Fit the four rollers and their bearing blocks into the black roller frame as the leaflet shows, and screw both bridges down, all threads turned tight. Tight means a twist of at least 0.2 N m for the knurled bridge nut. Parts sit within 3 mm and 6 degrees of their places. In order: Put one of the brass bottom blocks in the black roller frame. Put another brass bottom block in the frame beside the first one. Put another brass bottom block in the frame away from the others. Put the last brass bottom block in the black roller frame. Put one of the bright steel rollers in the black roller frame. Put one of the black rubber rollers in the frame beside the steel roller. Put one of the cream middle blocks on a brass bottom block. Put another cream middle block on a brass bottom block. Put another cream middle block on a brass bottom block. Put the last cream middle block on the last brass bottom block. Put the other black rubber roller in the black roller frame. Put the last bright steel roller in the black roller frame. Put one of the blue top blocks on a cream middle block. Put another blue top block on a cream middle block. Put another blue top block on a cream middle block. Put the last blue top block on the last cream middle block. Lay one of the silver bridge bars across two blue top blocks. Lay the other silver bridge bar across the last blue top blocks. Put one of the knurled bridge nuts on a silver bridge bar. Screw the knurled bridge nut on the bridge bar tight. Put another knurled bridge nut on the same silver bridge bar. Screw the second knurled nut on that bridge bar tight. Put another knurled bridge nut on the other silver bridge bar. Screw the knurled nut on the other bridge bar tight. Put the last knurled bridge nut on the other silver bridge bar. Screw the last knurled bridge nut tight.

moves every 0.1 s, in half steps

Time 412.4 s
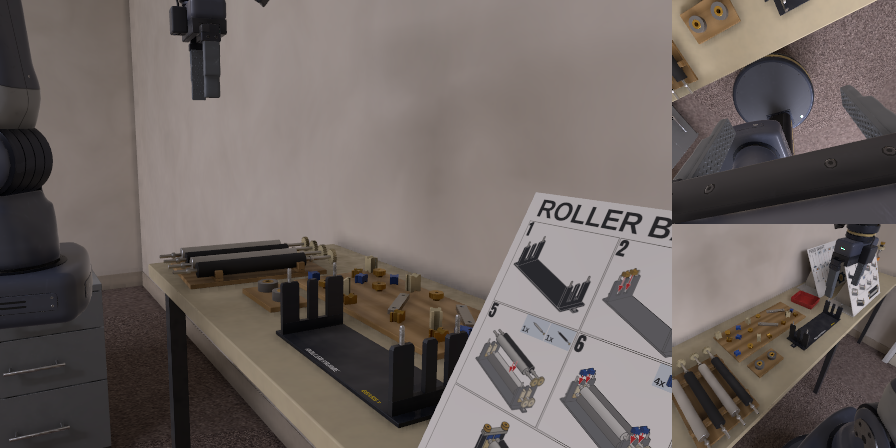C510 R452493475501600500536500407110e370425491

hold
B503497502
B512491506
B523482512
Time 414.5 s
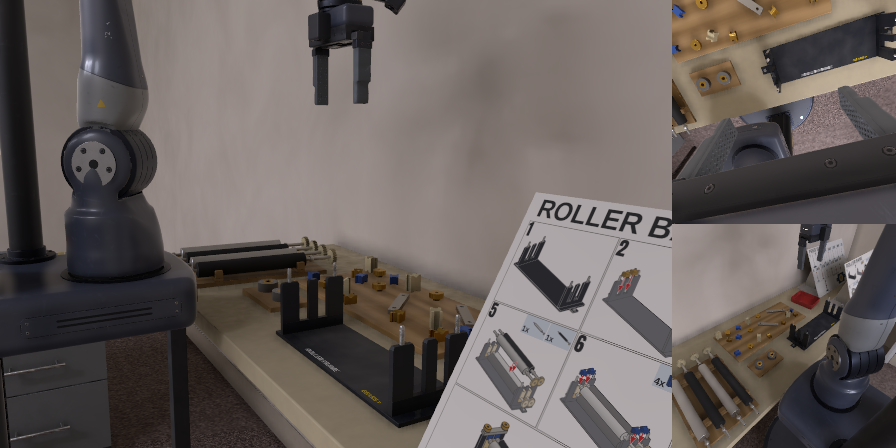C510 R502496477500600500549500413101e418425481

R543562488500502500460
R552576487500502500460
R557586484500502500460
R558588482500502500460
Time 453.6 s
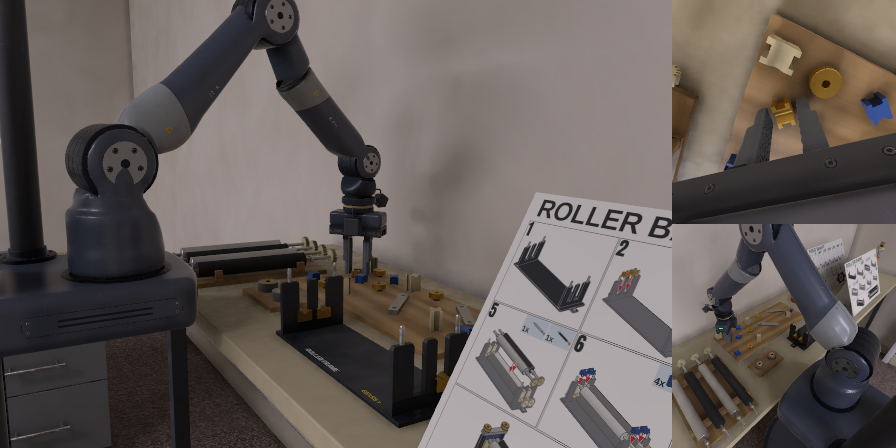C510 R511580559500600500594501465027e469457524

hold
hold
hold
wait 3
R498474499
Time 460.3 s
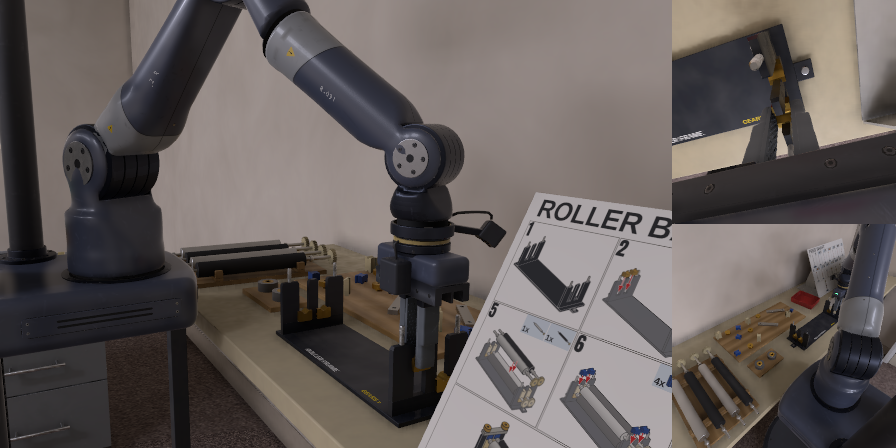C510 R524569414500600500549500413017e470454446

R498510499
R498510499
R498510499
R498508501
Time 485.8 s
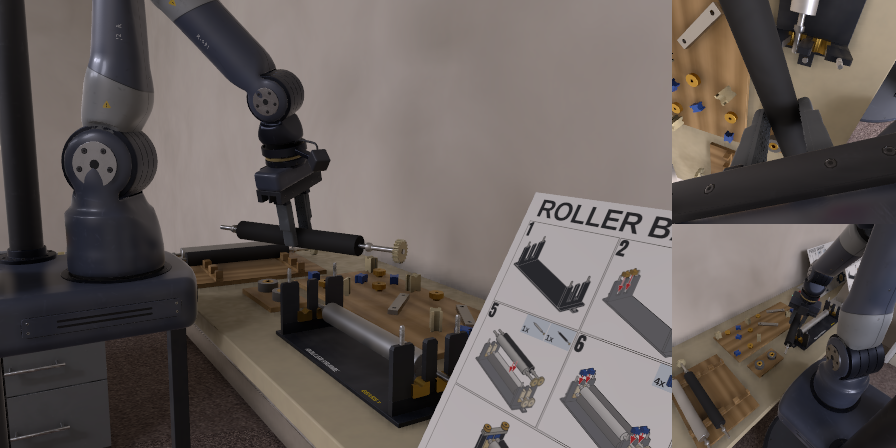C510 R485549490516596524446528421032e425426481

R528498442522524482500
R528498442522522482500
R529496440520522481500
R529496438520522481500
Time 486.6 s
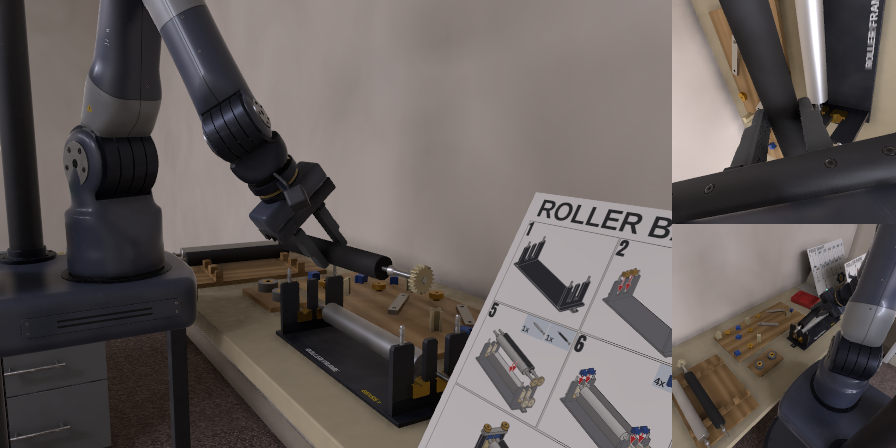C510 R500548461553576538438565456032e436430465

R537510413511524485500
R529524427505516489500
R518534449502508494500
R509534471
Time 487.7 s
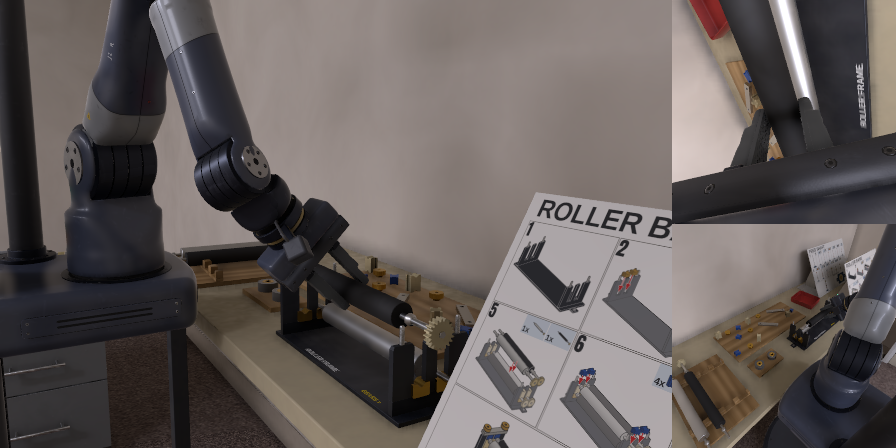C510 R506558446562571535438571465032e447438448

R499498504
hold
hold
hold
R499500502
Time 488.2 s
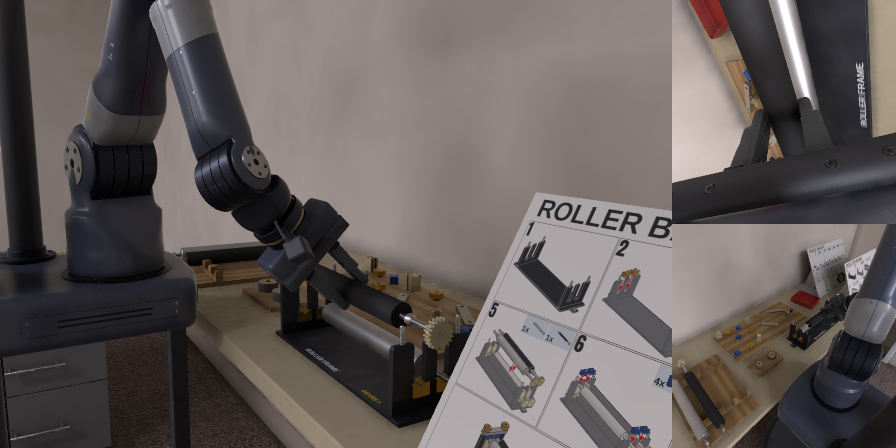C510 R506558446562571535438571465032e447438448

R499502502
R500506500501498498500
R500508500
R500508500
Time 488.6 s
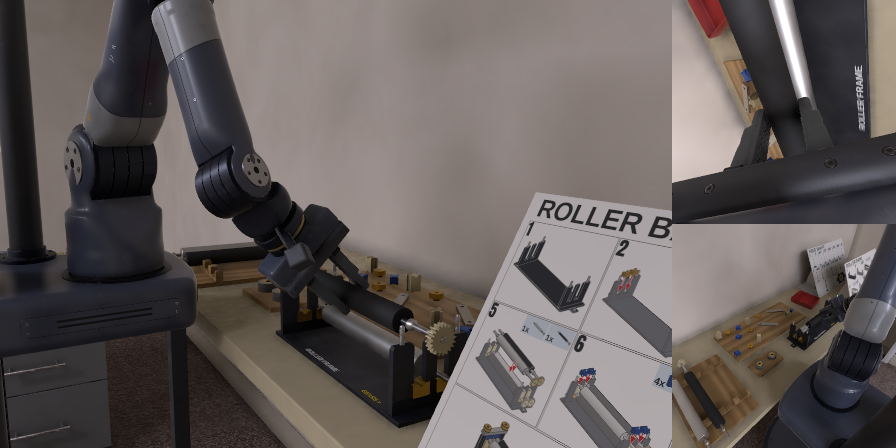C510 R506559446562570535439571465032e448440446

R498508501
R498508501
R498508499
R500508500
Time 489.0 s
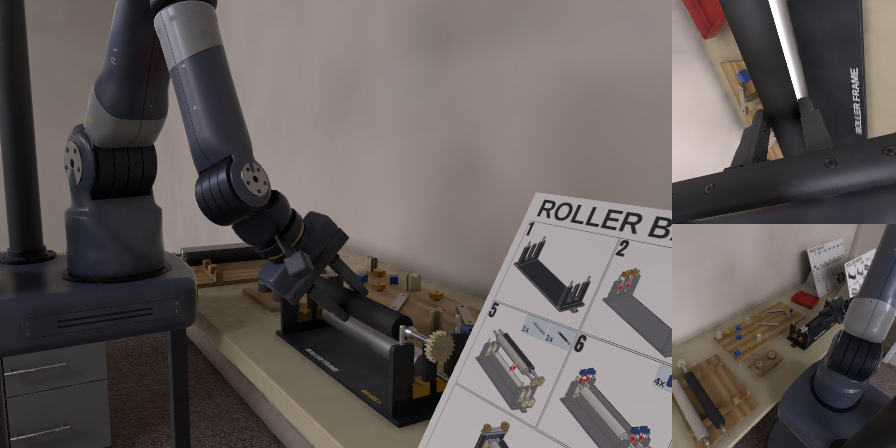C510 R506562446562570535439571465032e450441445

R500508500
R500508500
R498508499
R498510501
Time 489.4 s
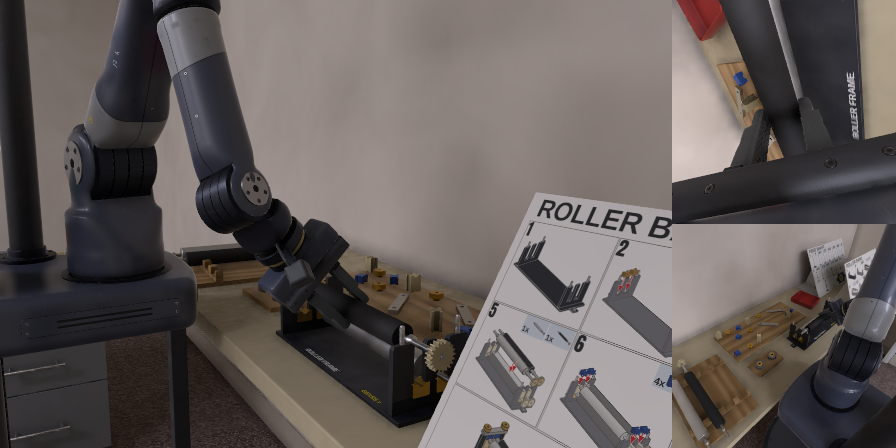C510 R506565446562570535439571465032e452443443

R498510501
R499508502
R500508500
R498508499
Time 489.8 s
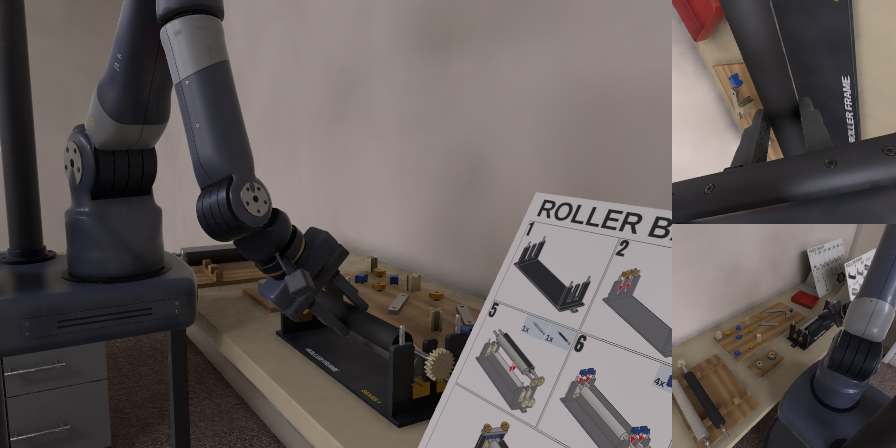C510 R506567446562570535439571465032e453445441

R498508499
R500508500
R499508502
R498508501
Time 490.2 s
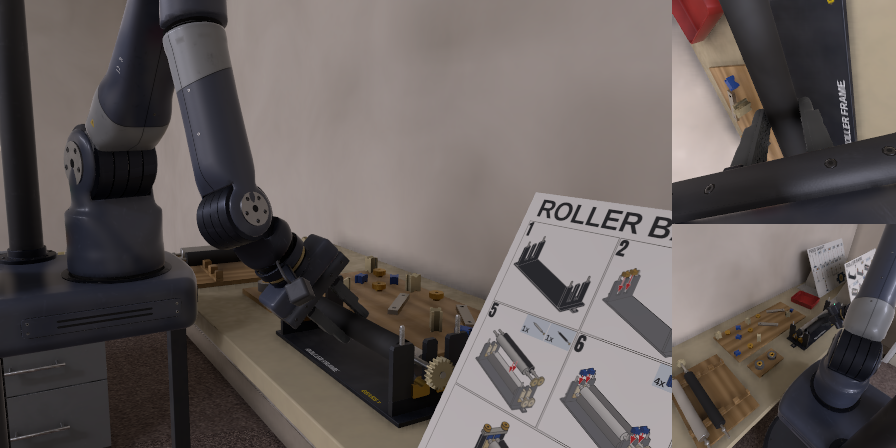C510 R506569446562570535439571465032e455447440

R498508501
R498508499
R500508500
R500508500
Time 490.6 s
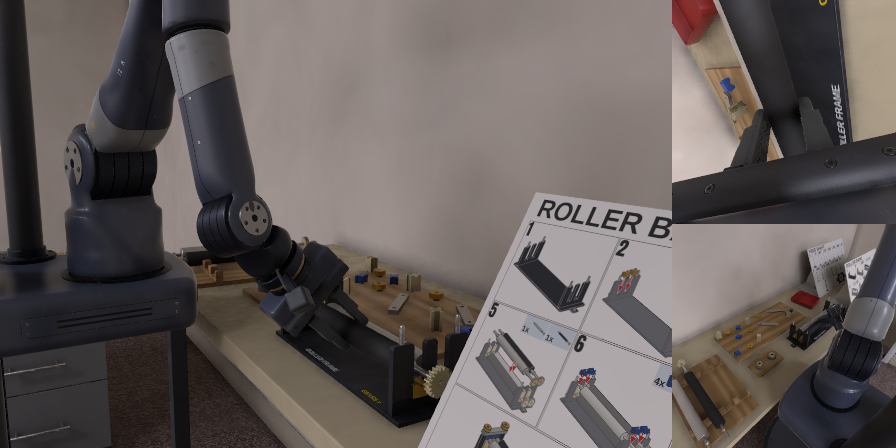C510 R506572446561570535439571465032e457449438

R499508502
R498508501
R498508501
R500508500
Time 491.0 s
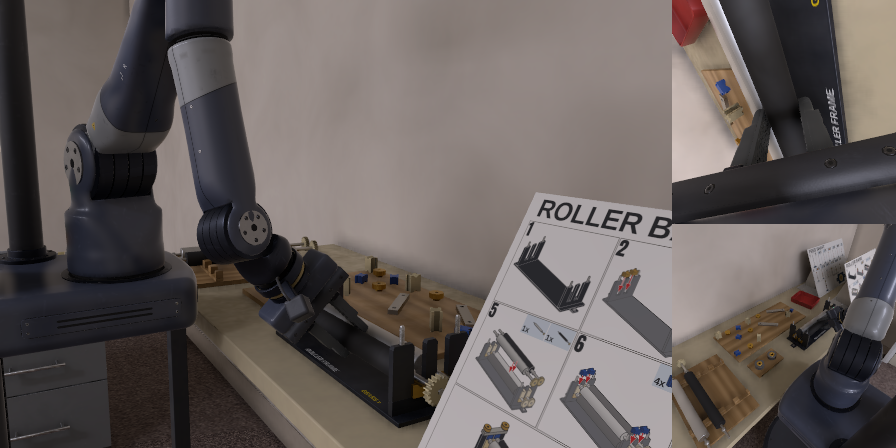C510 R506575446561570536439571465032e458451437

R502506501
R500504500498500499500
hold
hold
R499504502498500501510
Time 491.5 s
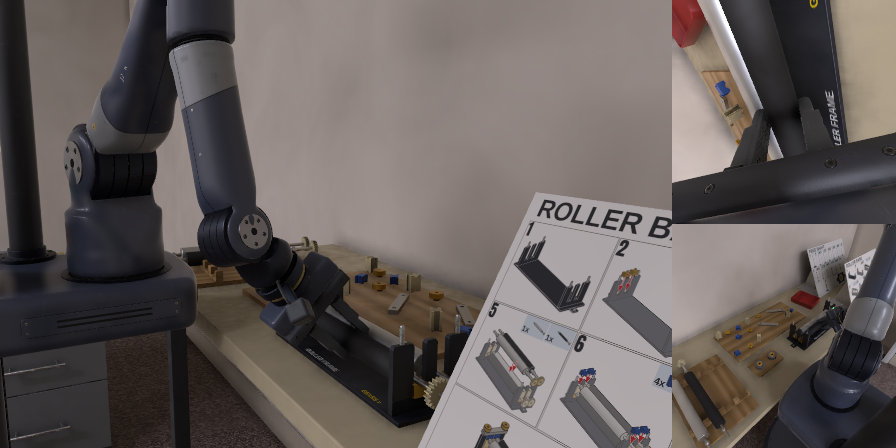C510 R506575446562570535439571466032e459451436

R499502502498500501507
hold
hold
hold
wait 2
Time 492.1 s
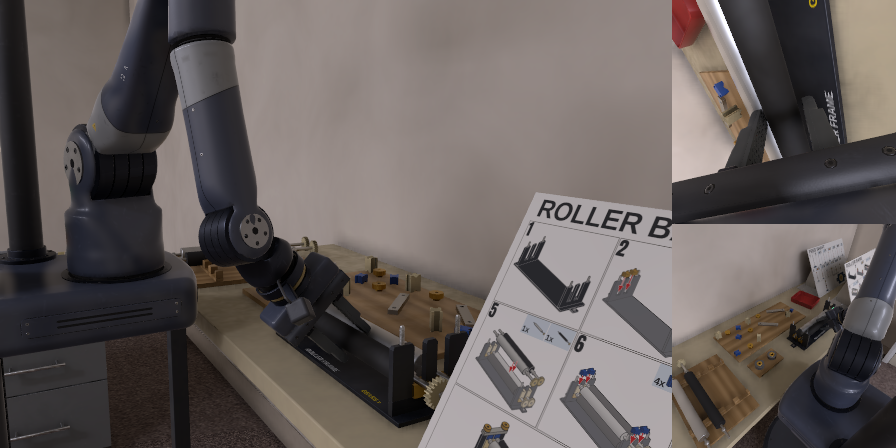C510 R506575447562571535439571465039e459451436

R485482493
R472462487500496500493
R472442489496482505500
R478432495492466512500
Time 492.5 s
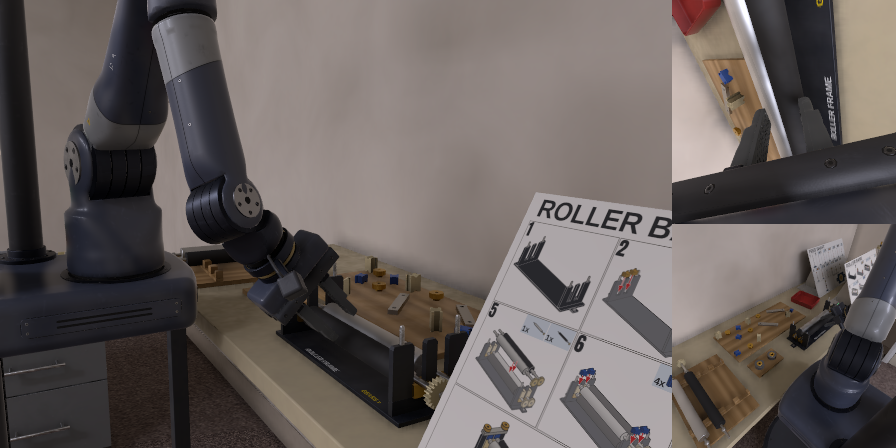C510 R502566444556573539441568458032e452445440

R482434499486454519500
R485440500478448523500
R496452507473448525500
R510464516470448522500
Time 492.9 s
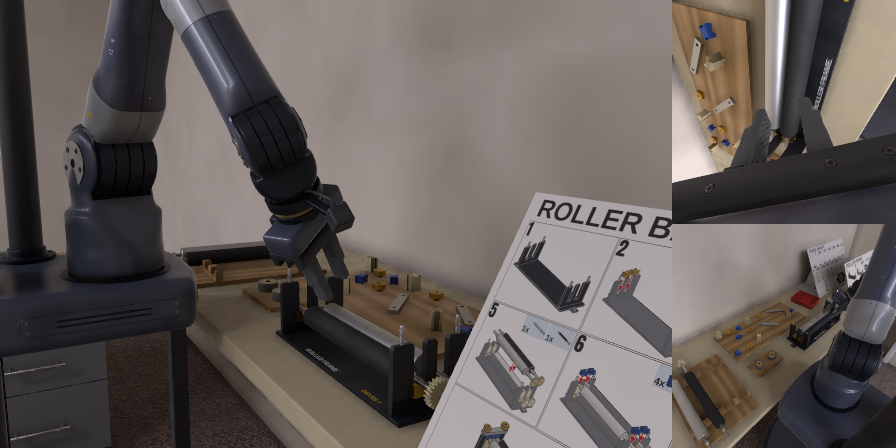C510 R500554445528587541453549427032e445436452

R522478523467448519500
R528486525466450517500
R530492526465450512500
R532496524464450508500
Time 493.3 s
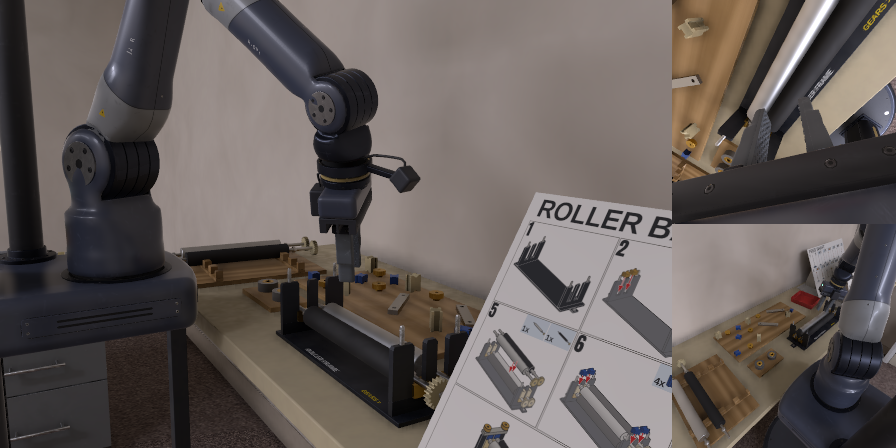C510 R506551451505597522482522404032e449435462

R536498526465448504500
R536500526470446501500
R539500529477444499500
R542500534486442498500
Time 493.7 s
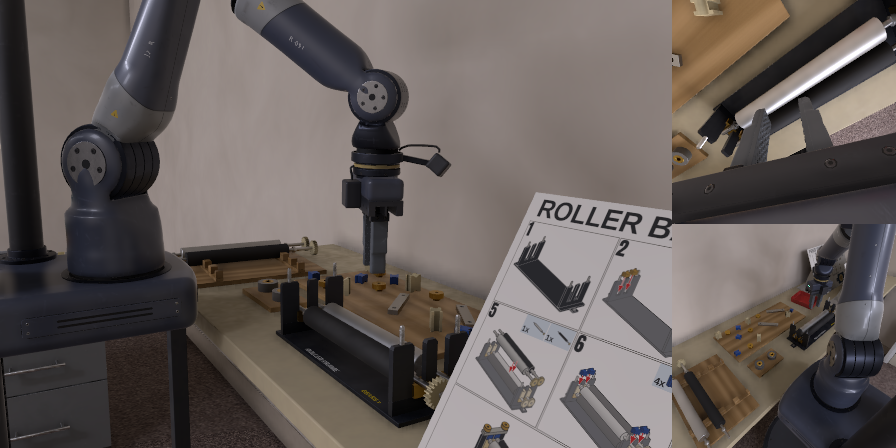C510 R514551457499600502523502403032e454436470

R543502536492438498500
R545504539499438498500
R544506541500438500500
R544506541500438500500
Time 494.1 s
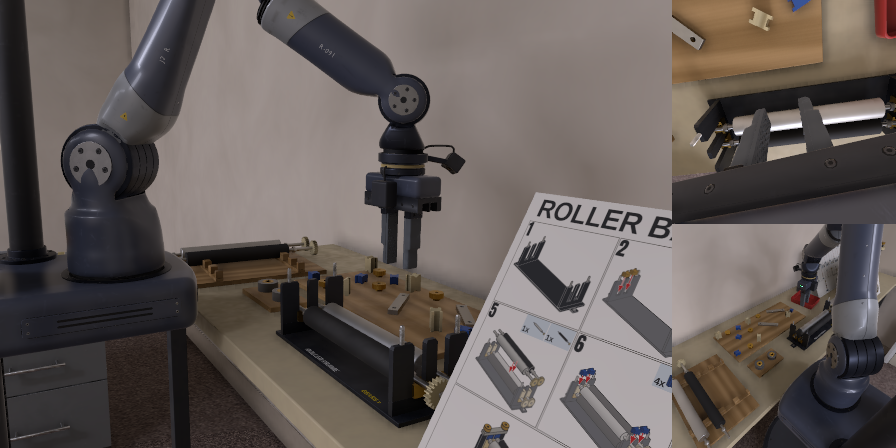C510 R524552466500600499566500425032e461438474

R545512539502438499500
R547518539502438499500
R546526541500438500500
R541534538500440500500
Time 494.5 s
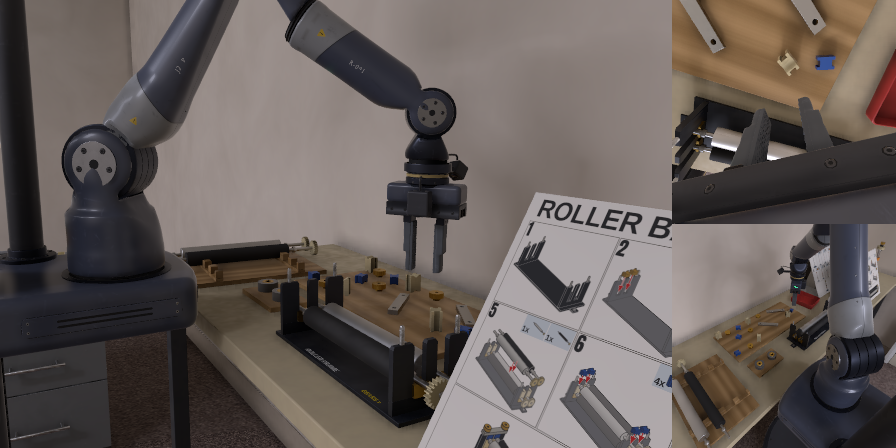C510 R534557475500600500593500463032e469444478

R533544529501444498500
R523550520501450498500
R510544509500468500500
R501532502500488500500
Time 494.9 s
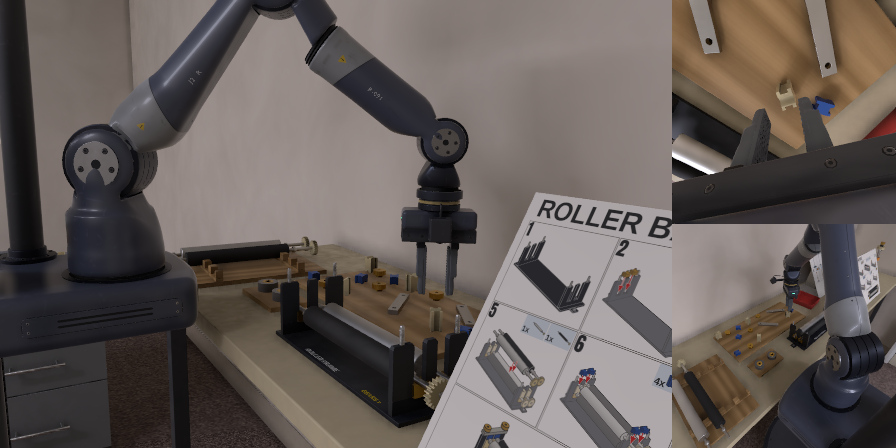C510 R539567478499600500600501493032e477451480

R500516500501498498500
hold
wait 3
R498498499
R496498499
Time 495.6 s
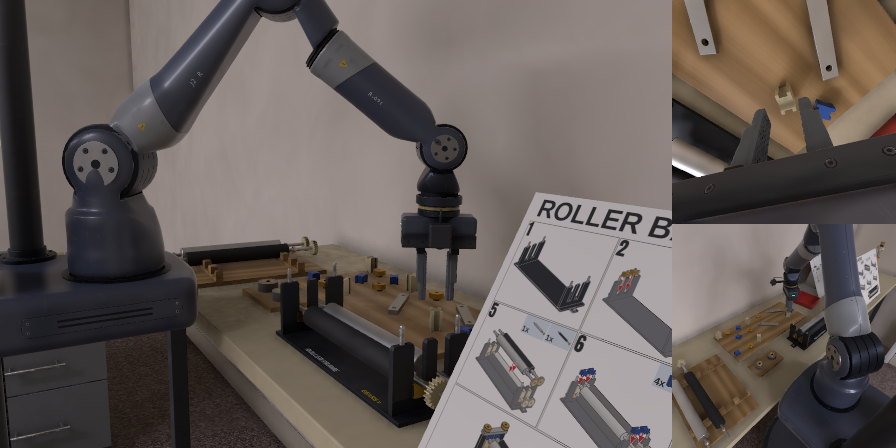C510 R539569478500600500600500493032e478452479

hold
hold
hold
R502516499500496500500
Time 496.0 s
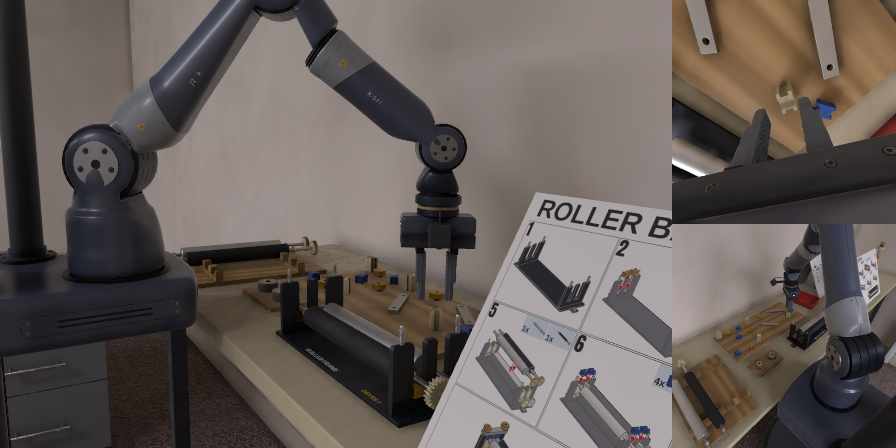C510 R539569478500600500600500494032e478452479

R504534499500494500500
R504534499500496500500
R500526500
hold
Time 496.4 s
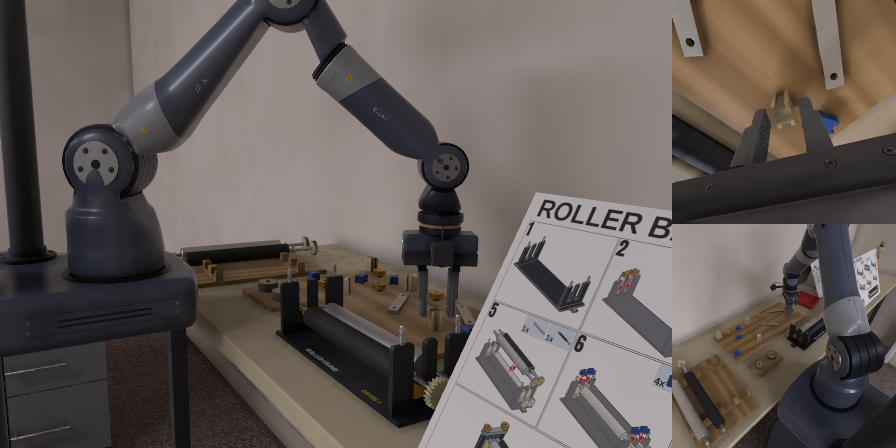C510 R539576478500600500600500496032e482456479

R498504499
hold
R498498499500500500477
hold
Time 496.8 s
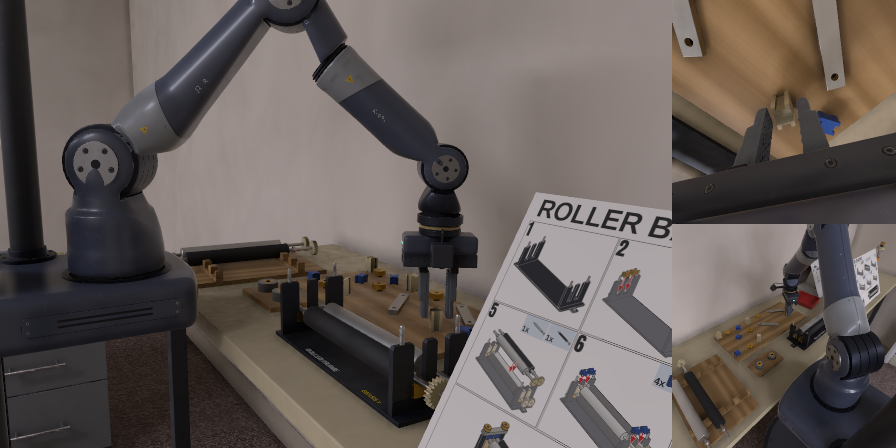C510 R539576478500600500600500496023e482456479

hold
hold
hold
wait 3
R500476500
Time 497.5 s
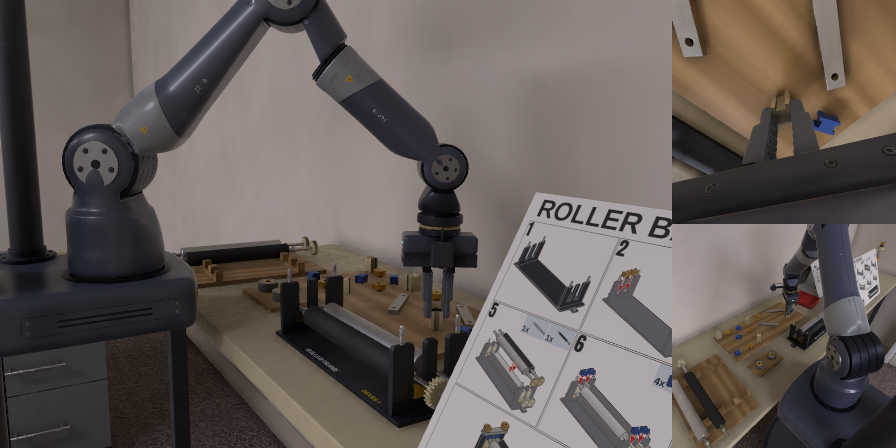C510 R539576478500600500600500496017e482456479

R498448499
R494428500500512500500
R487422500500524500500
R478426504500530500500
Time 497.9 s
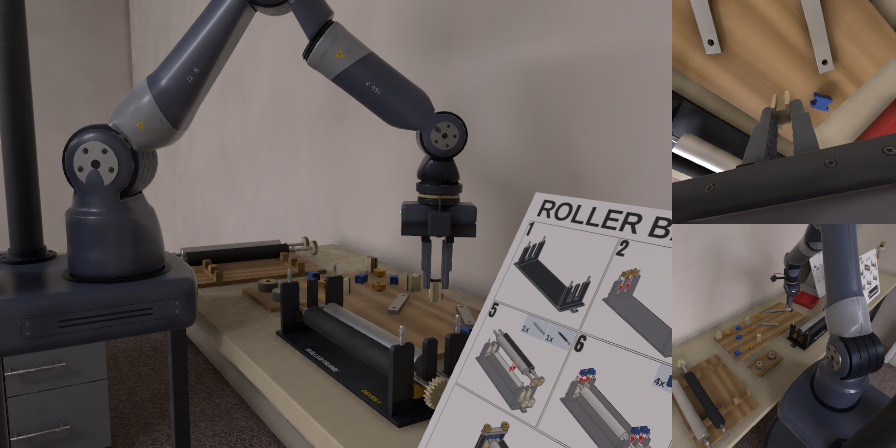C510 R538562478500600500599500487017e475448480

R467434505500534500500
R456444506500536500500
R450456506500538500500
R446468506501536502500
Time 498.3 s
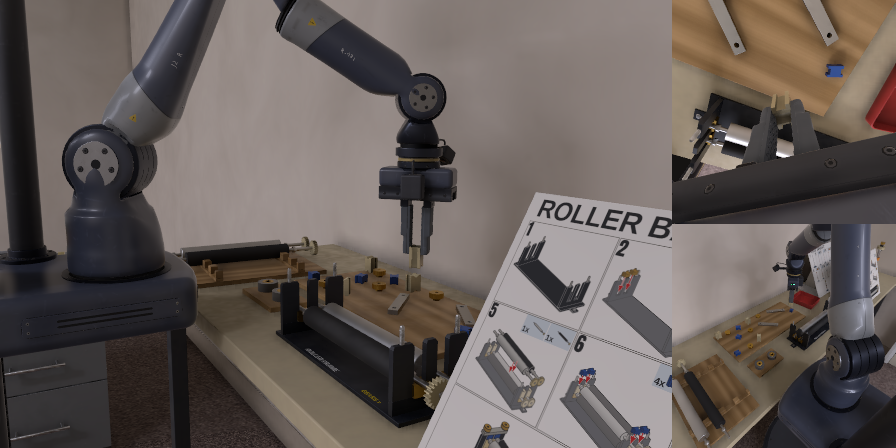C510 R531551479501600500593499464017e463440480

R444476506501536502500
R441484507500536500500
R439490509500536500500
R435494507500536500500
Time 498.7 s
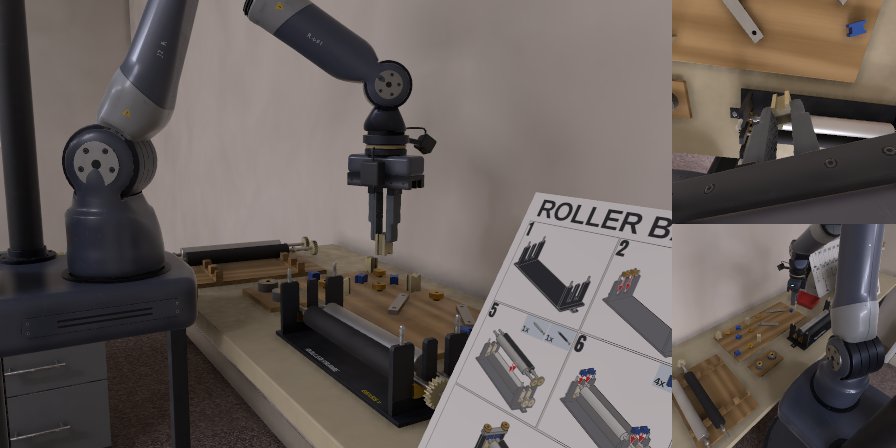C510 R518546481500600500580500440017e452434481

R433498507500536500500
R431502508500538500500
R428508509499536502500
R435520507499528502500
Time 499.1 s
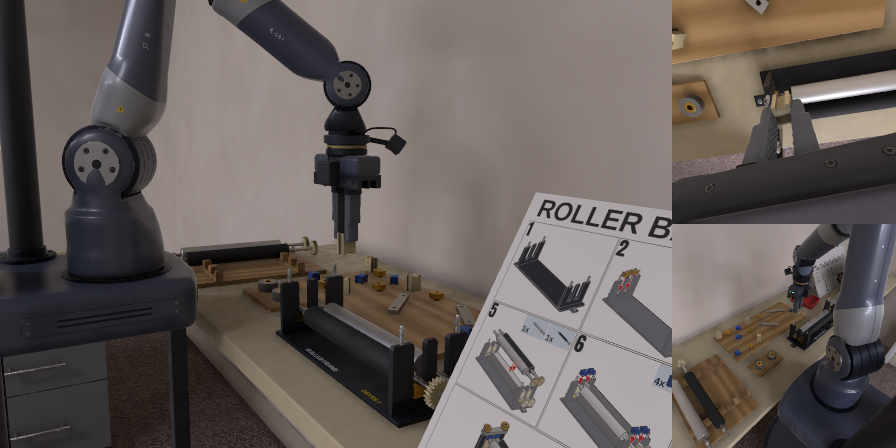C510 R502547483500600500557500418017e441430482

R446530506500520500500
R468532503500510500500
R487530500
R498518499
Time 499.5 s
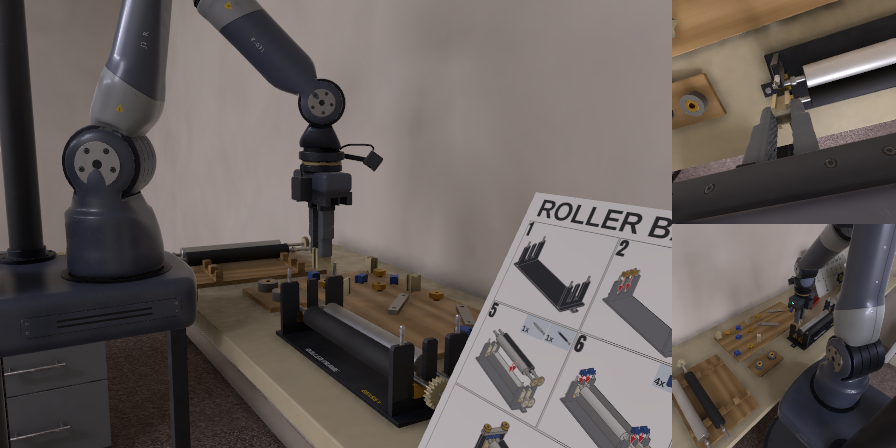C510 R494554483500600500549500413017e441430482

R500504500
hold
hold
R500502500
R500506500
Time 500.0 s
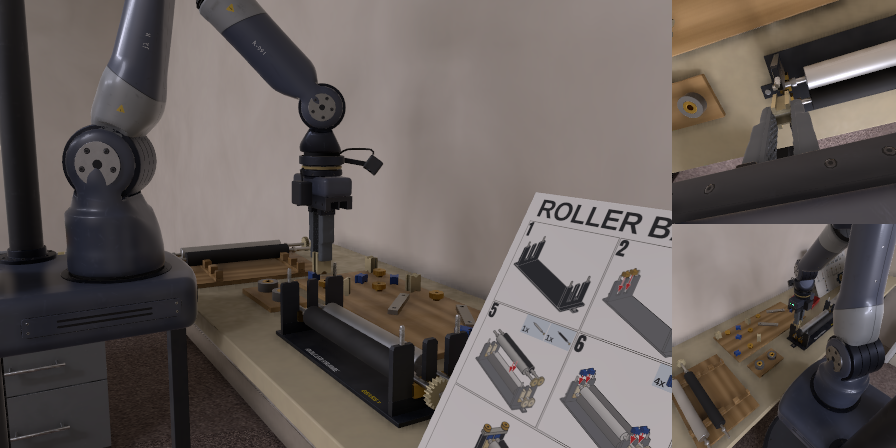C510 R494555484500600500549500413017e442430482

R500508500502500501500
R500510500
R500510500
R498510499
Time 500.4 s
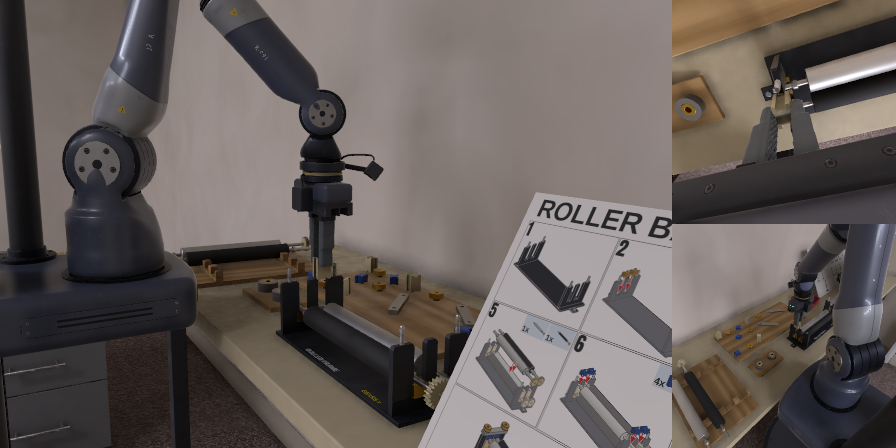C510 R494557484500600500549501413017e444431482

R498512499
R500512500
R500510500
R500510500
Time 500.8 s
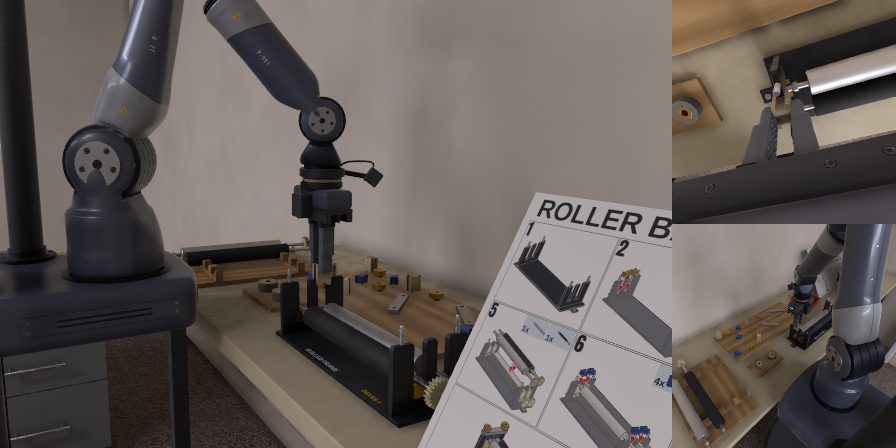C510 R494560484500600500549500413017e447431482

R500510500
R500510500
R498510499
R498512499
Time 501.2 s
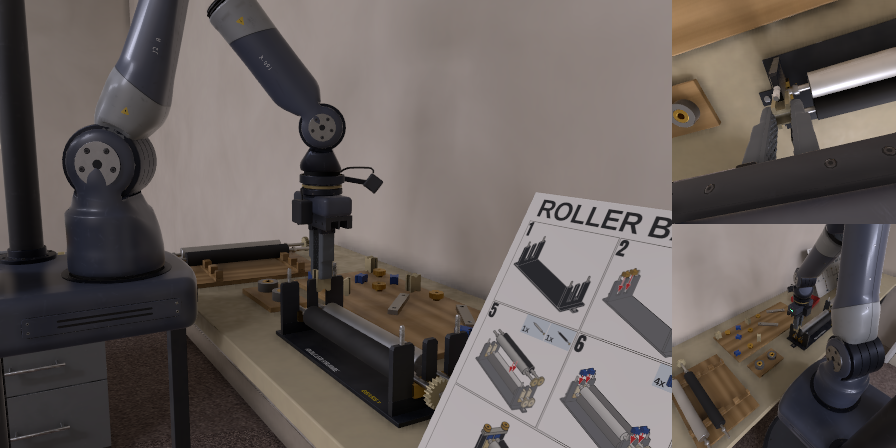C510 R494562484500600500549500413017e449432482

R500512500
R500510500
R500510500
R498510499
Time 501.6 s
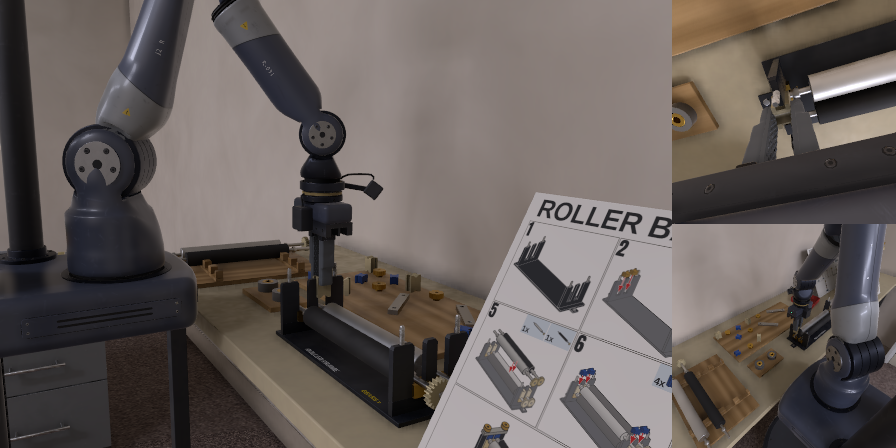C510 R494565484500600500549500413017e451433482

R498512499
R498512499
R500510500
R500510500
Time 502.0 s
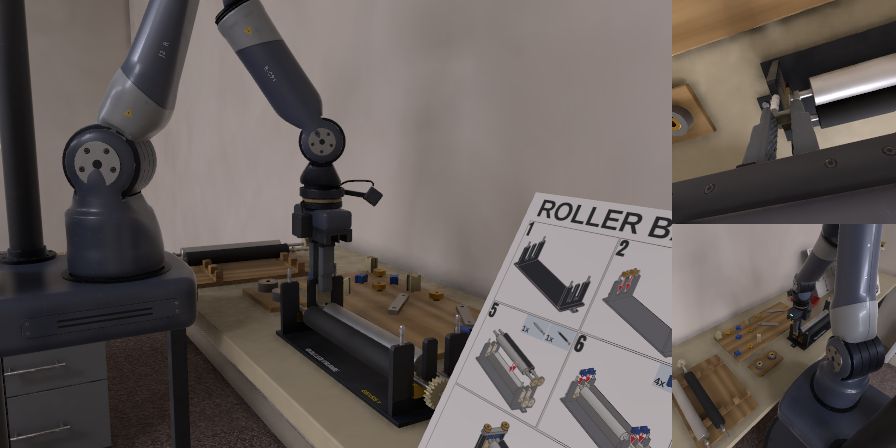C510 R494567484500600500549500413017e454434482

R500510500
R498510499
R498508499
R500504500
hold
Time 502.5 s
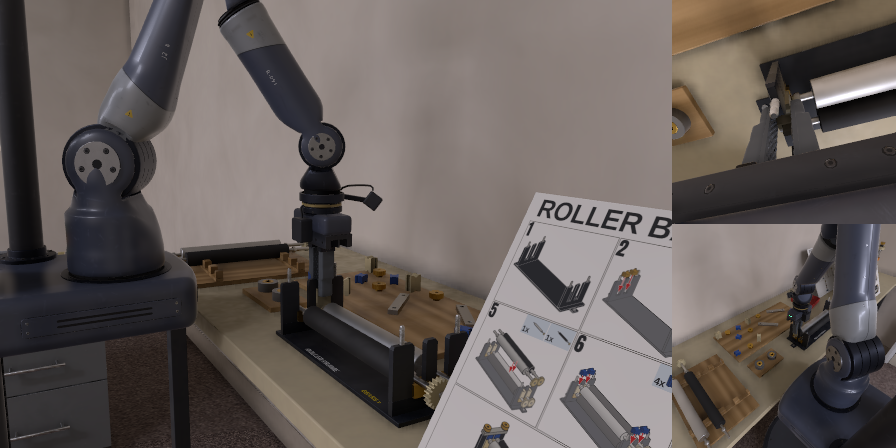C510 R494569484500600500549500413017e456435482

hold
R500502500500500500510
R500502500500500500508
hold
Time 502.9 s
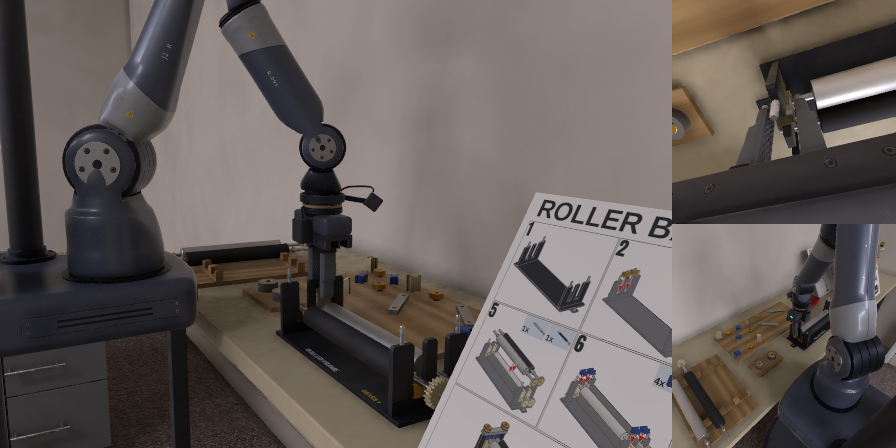C510 R494569484500600500549500413025e456436482

hold
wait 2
R498476499
R500452500
R501432509
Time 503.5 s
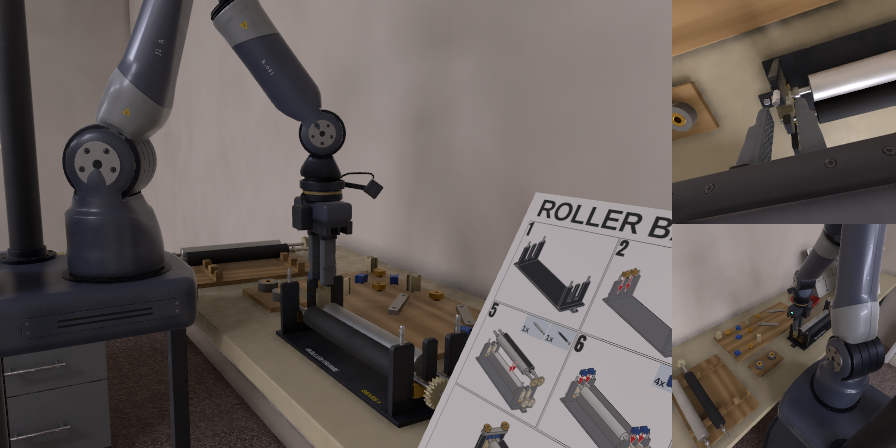C510 R494564484500600500549500413025e451433482

R505426525500502500507
R510444549500514500500
R516468570500526500500
R518486577500534500500
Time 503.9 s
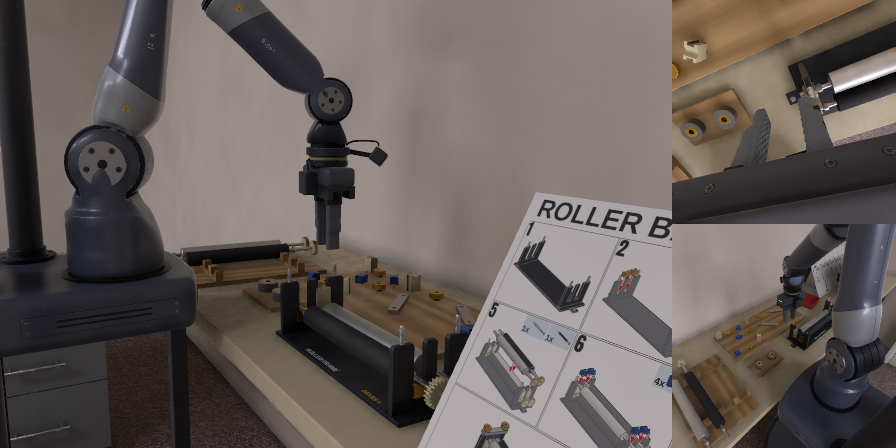C510 R497551496500600500537500407032e442430485

R516498572500534500500
R516504570500534500500
R517506568502534501500
R515512567502534501500
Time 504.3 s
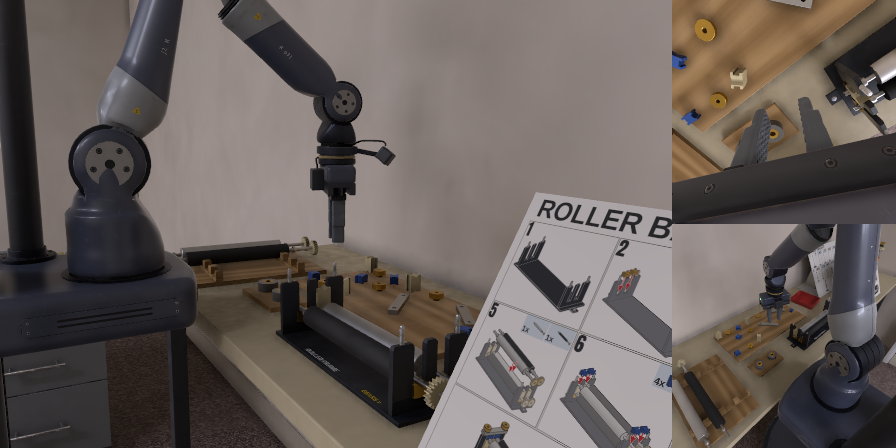C510 R500552511500600500511500401032e446432492

R514518565500534500500
R513530560501534498500
R513542554502534499500
R509550538502530501500
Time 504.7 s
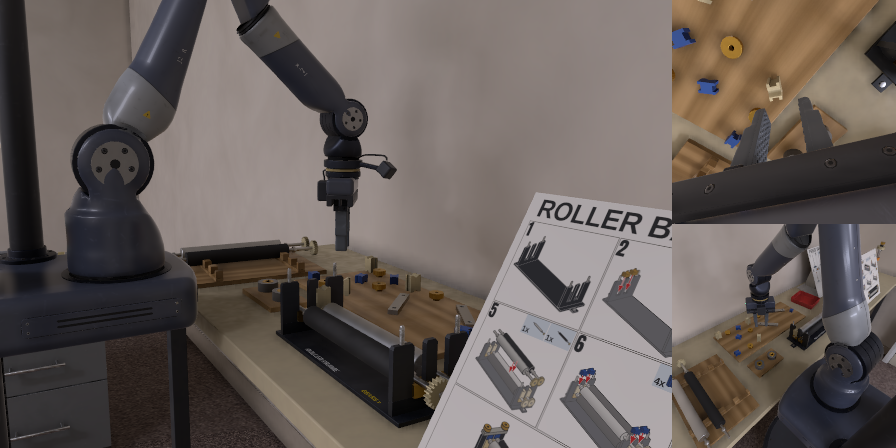C510 R503560524500600500486500401032e453436500

R504552522500524500500
R501542509501514498500
R500530500
R499516498
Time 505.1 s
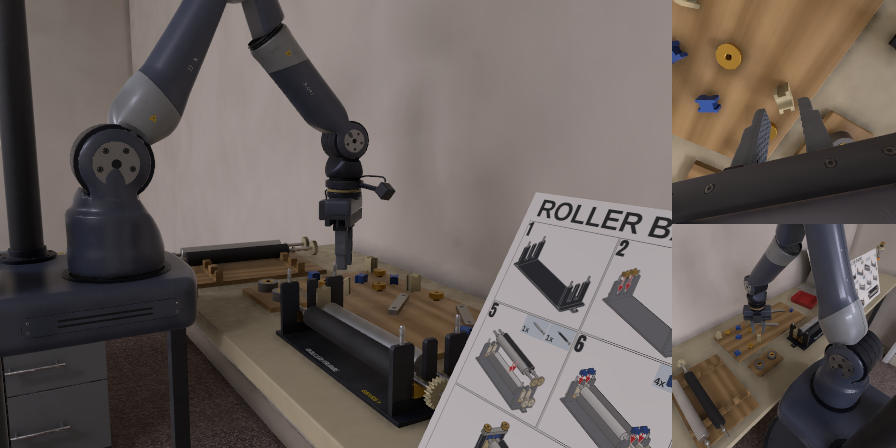C510 R503569526500600500477500403032e460441504

hold
hold
hold
R500516500
R500532500499502502500
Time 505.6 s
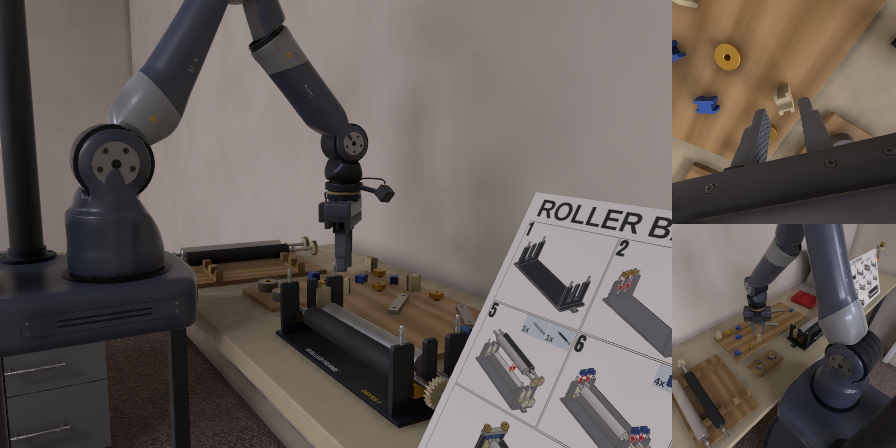C510 R503570526501600500477500403032e461442505

R498534499
R499526498
R499514498
hold
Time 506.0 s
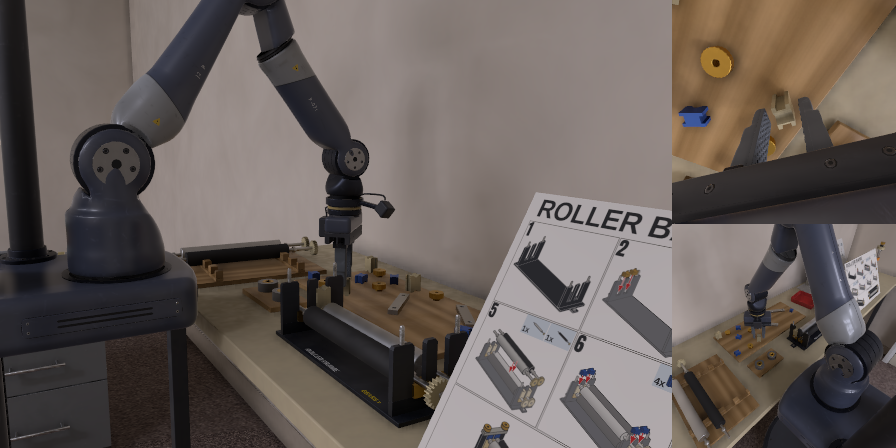C510 R503576526499600500476500403032e465445507

hold
R500498500500500500477
hold
hold
